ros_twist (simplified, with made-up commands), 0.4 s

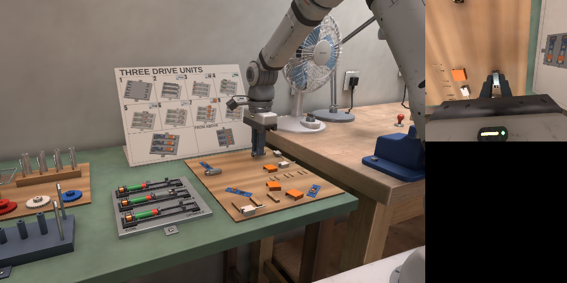R 589 29 873, 0 0 -100, 100 5 0, 16. Camera -95 420 1172, 89 -32 -33, -34 -94 0

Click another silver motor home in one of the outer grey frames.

twist: {linear: {x: -0.029, y: 0.105, z: 0.059}, angular: {x: -0.01, y: -0.01, z: 0.01}}
gripper: {position: 0.000}
